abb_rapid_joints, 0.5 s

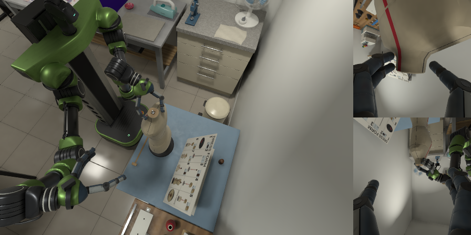R joints 51 85 70 77 -103 -139, 554 -486 1328, 23 85 -47, -97 22 -9, 126, tips 0 -73 146, 12 72 147, -12 71 147. L joints -49 67 101 -49 -105 -101, 581 -212 1231, 65 -57 -51, 66 75 0, 64, tips 0 41 145, 12 -40 147, -12 -40 146. Torso joints 392. Base. Camera 804 -492 1921, -16 39 -91, 92 39 1
T_ROB_R: MoveAbsJ [51.3,84.8,69.7,76.8,-103.2,-139.2], vmax, fine, tool0;
T_ROB_R: g_MoveTo 126.1;
T_ROB_R: Set_thumb [0.0,-72.9,145.6];
T_ROB_R: Set_index [11.5,72.4,146.6];
T_ROB_R: Set_middle [-11.5,71.5,146.7];
T_ROB_L: MoveAbsJ [-49.3,66.6,101.2,-49.0,-104.7,-100.8], vmax, fine, tool0;
T_ROB_L: g_MoveTo 63.9;
T_ROB_L: Set_thumb [0.0,41.0,144.9];
T_ROB_L: Set_index [11.5,-40.4,146.6];
T_ROB_L: Set_middle [-11.5,-39.7,146.4];
Set_torso [391.6];
Set_base [0.0,0.0,0.0];

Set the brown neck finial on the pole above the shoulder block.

T_ROB_R: Set_index [11.5,73.2,146.6];
T_ROB_R: Set_middle [-11.5,71.8,146.6];
T_ROB_L: MoveAbsJ [-49.2,69.7,103.2,-50.1,-108.1,-104.9], vmax, fine, tool0;
T_ROB_L: g_MoveTo 76.1;
T_ROB_L: Set_thumb [0.0,47.0,144.9];
T_ROB_L: Set_index [11.5,-46.4,146.6];
T_ROB_L: Set_middle [-11.5,-46.7,146.4];
Set_base [0.0,-0.1,0.0];
